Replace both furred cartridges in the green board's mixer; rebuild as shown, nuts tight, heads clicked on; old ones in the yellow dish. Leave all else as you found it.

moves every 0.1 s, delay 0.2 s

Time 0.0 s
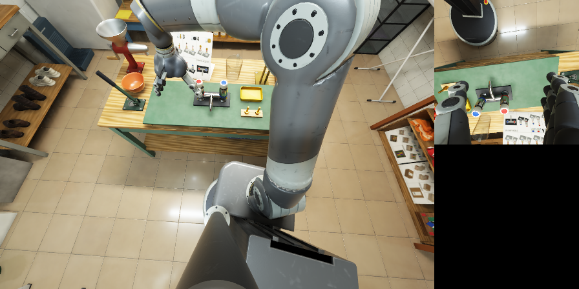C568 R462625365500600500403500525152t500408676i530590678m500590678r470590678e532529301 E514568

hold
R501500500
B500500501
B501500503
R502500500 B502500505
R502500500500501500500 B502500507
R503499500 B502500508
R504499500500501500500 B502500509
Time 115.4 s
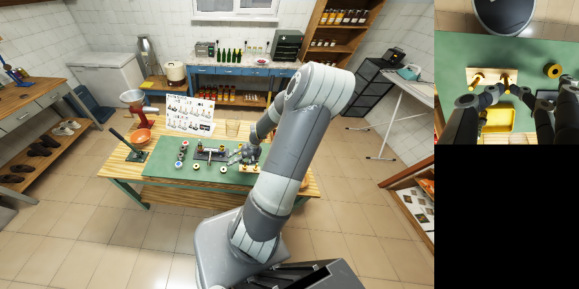C549 R548688380493600501401492509006t500485675i530609670m500514677r470608669e553538321 E481549

R475474520i500499501r500492504
R469474526500501500500i500498501r500495502
R467476528i500496502r500497501
R466478528i500498501r500497501
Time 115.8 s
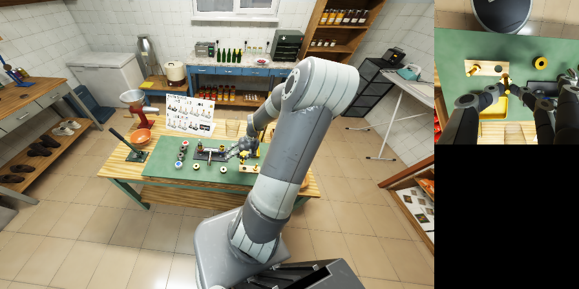C549 R540676387493600501401492509006t500485675i530607671m500514677r470599675e547535319 E481549

R465479529i500497501
R465480529i500497502
R466484527
R468488525500501500500i500496502
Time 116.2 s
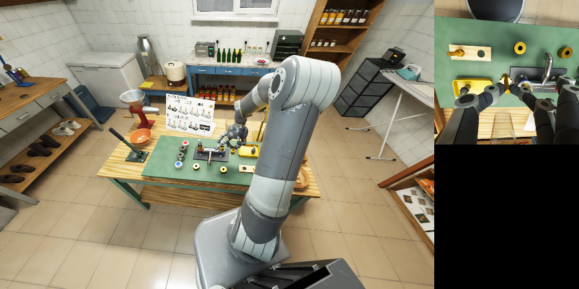C549 R524666399493600501401493510006t500485675i530603673m500514677r470595676e541536323 E481549

R476495520i500499500
R484503513
R493506506i500499500
R499505502i500497501
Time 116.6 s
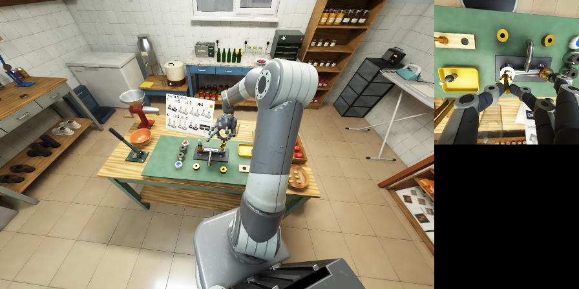C549 R512663409493600500401493511006t500485675i530599675m500514677r470595676e538540329 E481549

R500503500
Ri500496501
hold
hold
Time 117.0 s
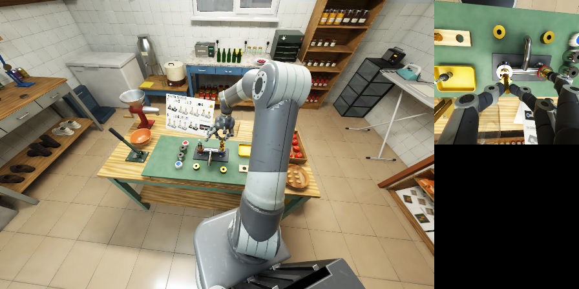C549 R511665410493600501401493511006t500485675i530597675m500514677r470595676e537541331 E481549

R501503500
R501507500
R501511500
R500514500
R500515499
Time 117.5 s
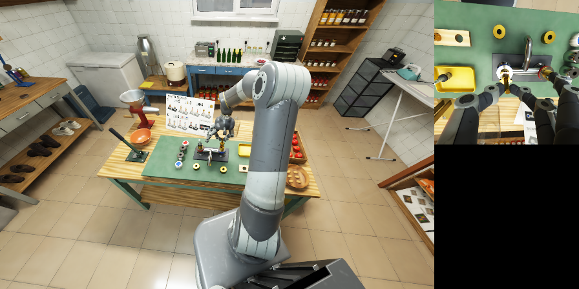C549 R511667410493600501401493511006t500485675i530594676m500514677r470595676e538542332 E481549

R500514499
R500511499
R500507500
R500503500
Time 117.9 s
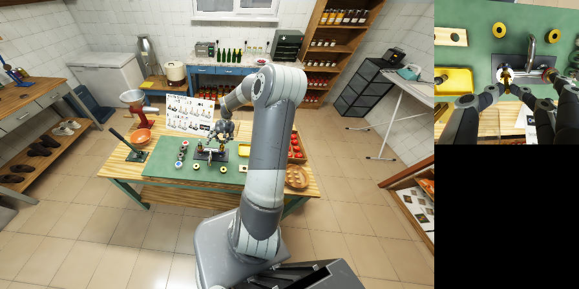C549 R511673410493600501401493511006t500485675i530594676m500514677r470595676e538544335 E481549

hold
hold
R500500500500499500500t500506497m500490496
R500500500500498500500t500499500m500499500
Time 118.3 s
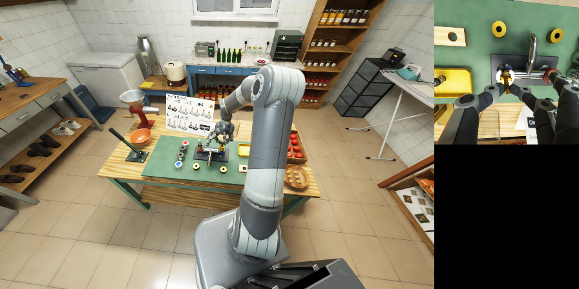C549 R511675410493600501401493511006t500485675i530594676m500514677r470595676e538544335 E481549

Rt500498500m500501500
R500498500t500497500m500503500
R500495500500501500500t500497500m500504500
R500490500t500492500i500509496m500507500r500508496
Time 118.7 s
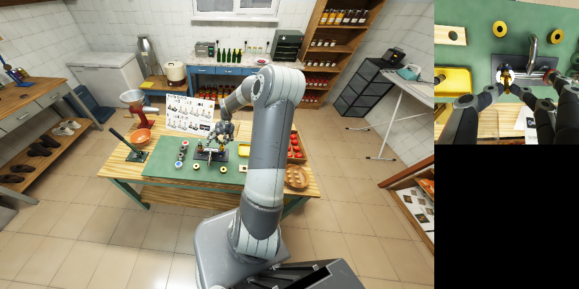C549 R511674410493600501401493509010t500483676i530594676m500516678r470595676e538544335 E481549

R500486499500501500500i500519490r500516491
R498485500i500518490r500517491
R491484501500497500500t500497500i500516490r500516490
R482485502500493500500i500513490r500514490
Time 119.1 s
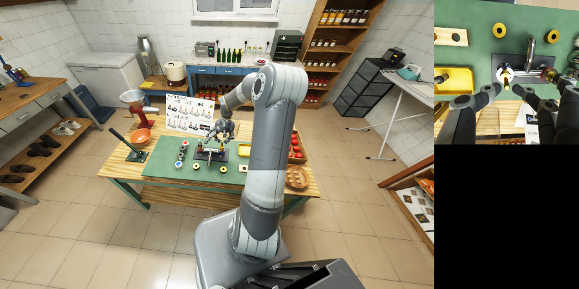C549 R511669410493600501401493511023t500476676i530609668m500523678r470608669e538542332 E481549

R470489503499490500500i500511492r500511491
R461494505499487500500i500507494
R456498506500486500500i500504497r500504496
R455501505500487500500
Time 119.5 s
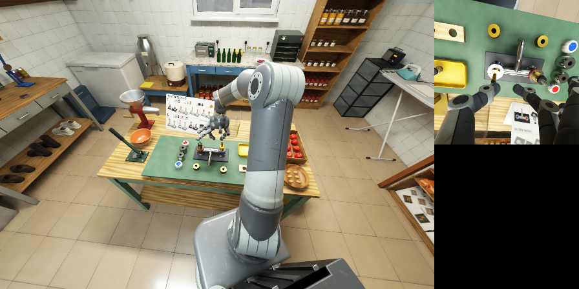C549 R499664411492600499400492496025t500475676i530623658m500523678r470622659e534543334 E481549

R456504504500487500500
R458506505501487500500
R468511503500489501500r500501500
R479515502500492501500
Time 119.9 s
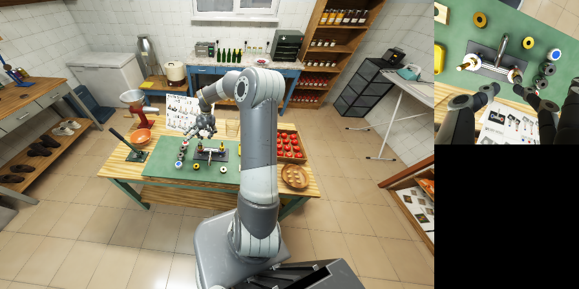C549 R479665414493600498403493476025t500475676i530625657m500523678r470624657e526548340 E481549

R490517502501495500500
R497517501
R500513499
R501506500
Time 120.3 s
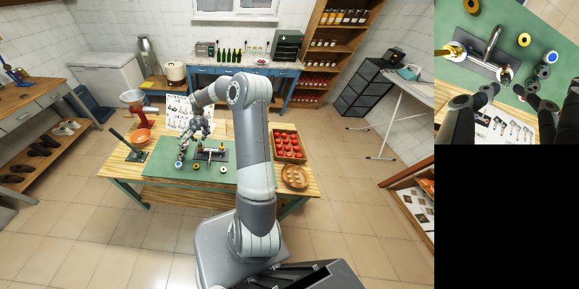C549 R473673414493600497406493468025t500475676i530625657m500523678r470625657e523553345 E481549

R501502500
hold
hold
hold
Rt500505500m500496500
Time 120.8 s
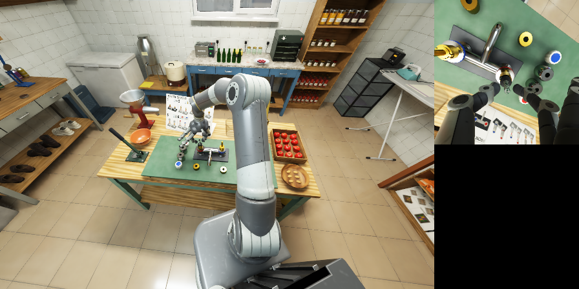C549 R474674414493600498406493468025t500475676i530625657m500523678r470625657e523553345 E481549

hold
Rt500505500m500496500
Rt500505500m500496500
Rt500505500m500496500
Rt500505500m500496500
Rt500505500m500495500
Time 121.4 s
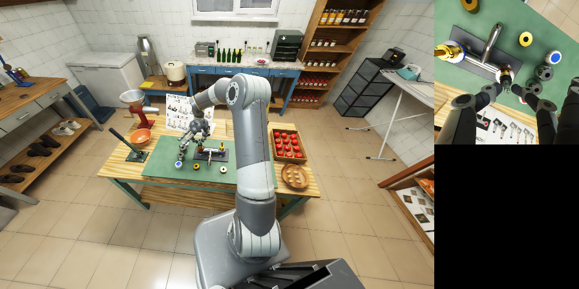C549 R474674414493600498406493468015t500480676i530625657m500518678r470625657e523553345 E481549

Rt500505500m500495500
Rt500502499m500496499
Rt500507497i500497503m500489495r500496503
Rt500511494i500493506m500481491r500492506
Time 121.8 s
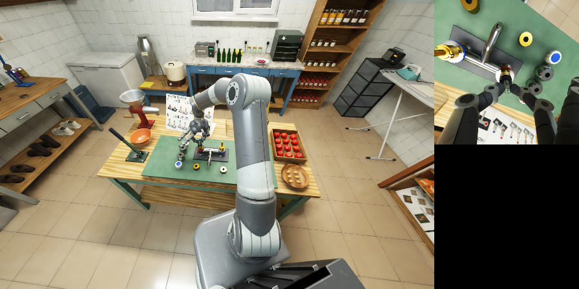C549 R474674414493600498406493468008t500484676i530625657m500516679r470625657e523553345 E481549

Rt500513494i500491508m500481491r500493506
R500498500t500514494i500492506m500480491r500492506
R500495500t500513495i500492506r500492506
R500491500i500493505r500492506
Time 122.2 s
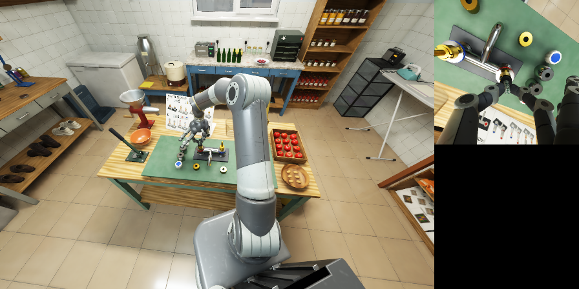C549 R474674414493600498406493468006t500485675i530616664m500514678r470617663e523553345 E481549

R500487499i500497502r500492505
R500483499r500492505
R500480500r500492505
R503475501499502500500r500492505
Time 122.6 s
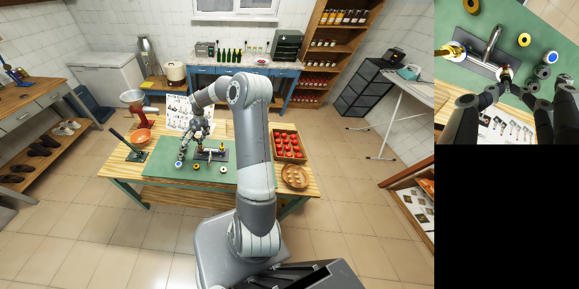C549 R474669414493600498406493468006t500485675i530606672m500514678r470607670e524551343 E481549

R508467501499504500500
R519465502500505500500e513486486
R534469503500505500500e518486485
R545479504500506500500
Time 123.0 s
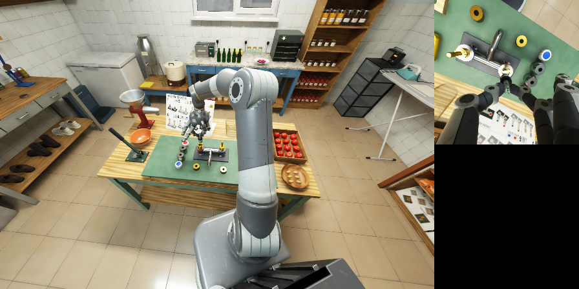C549 R478656415493600498404493472006t500485675i530605672m500514678r470600675e527546338 E481549

R549489505499507500500
R551496504499506500500
R552501505500506500500
R552504505500506500500
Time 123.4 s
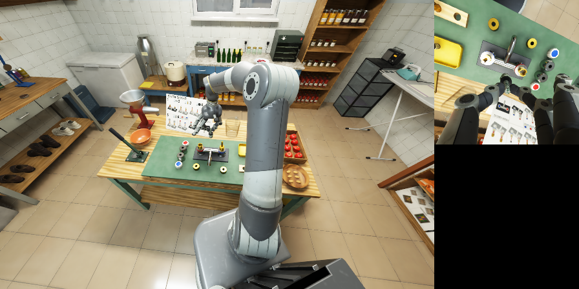C549 R499650416492600499402492481006t500485675i530605672m500514678r470599675e535542332 E481549

R551507504499506500500
R551510504499507500500
R550512505500507499500
R549514504500506499500
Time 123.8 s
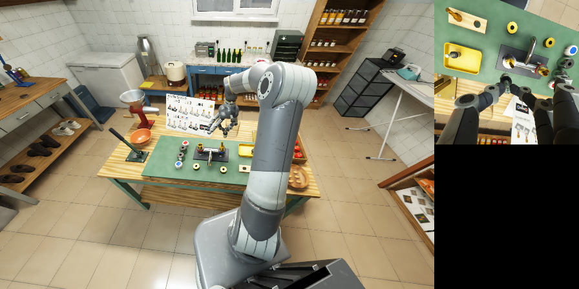C549 R521653418492600499401492491006t500485675i530605672m500514678r470599675e543542331 E481549

R547518504500506500500
R545524504501506500500
R541530504501506499500
R532535503500506499500
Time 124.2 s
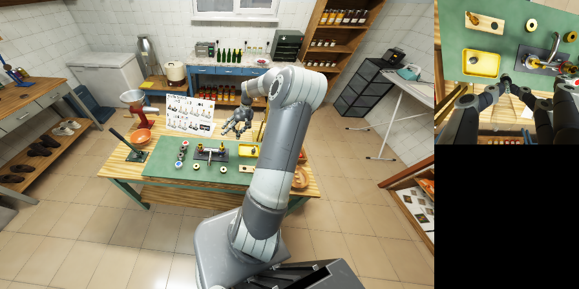C549 R542661420492600500400492501006t500485675i530605672m500514678r470599675e551545333 E481549

R523538502500506500500
R514534501501505500500
R507525500501503499500
R502516500501502499500
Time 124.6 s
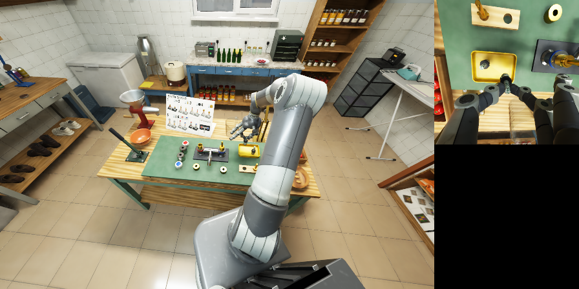C549 R553677421492600500401492509006t500485675i530605672m500514678r470599675e556553339 E481549

R499509500
R499505500500500500500
R500502500
hold
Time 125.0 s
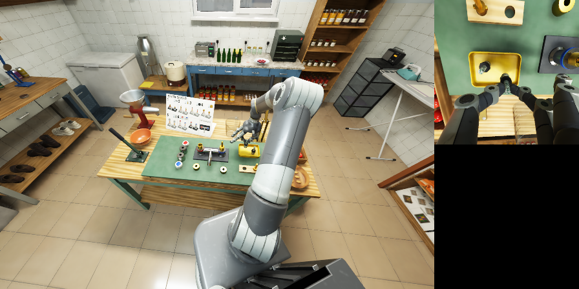C549 R554683421493600501401493511006t500485675i530605672m500514678r470599675e557555341 E481549

hold
hold
R499507500
R499515501
R499518501
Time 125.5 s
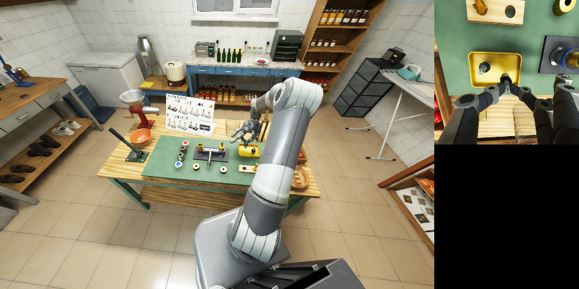C549 R554683421493600501401493511006t500485675i530605672m500514678r470599675e557556342 E481549

R500516500
R500511499
R500507499
hold
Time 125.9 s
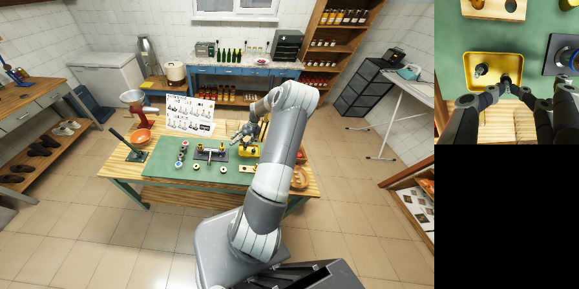C549 R554690421493600500401493511006t500485675i530605672m500514678r470599675e558559345 E481549

hold
R500501500500499500500t500510496i500502499m500485494
R500501500500498500500t500503499i500501500m500495498
Rt500499500m500501500
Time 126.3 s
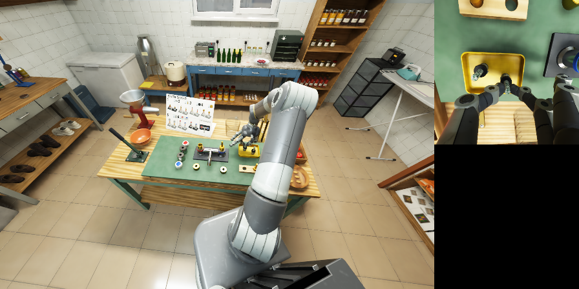C549 R554691422493600501401493510006t500485675i530605672m500514678r470599675e558559345 E481549

R500499500t500498500m500502500
R500495500500501500500t500496500m500503500
R500490500500502500500t500496500m500503500
R500486499t500491500i500509494m500507500r500512492
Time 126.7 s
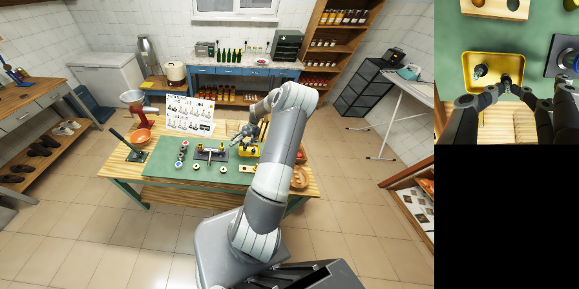C549 R554691422493600501401493510011t500483676i530605672m500517678r470599675e558559344 E481549

R500484498i500515489m500505500r500519488
R503482489i500512491r500519487
R506482477i500506495r500514489
R510485463t500499500i500507494m500501500
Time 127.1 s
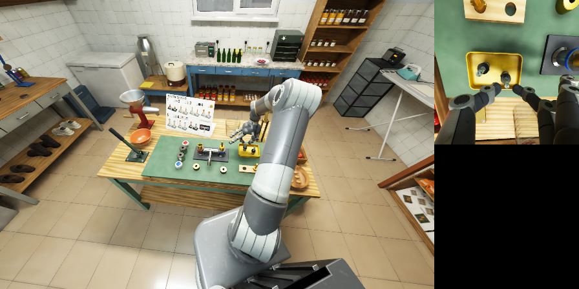C549 R554684419493600501401493511024t500475676i530616664m500523678r470616664e557554340 E481549

R512490453i500507494r500503497
R513494450500499501500
R514497449i500503497
R514500450499499500500r500505496
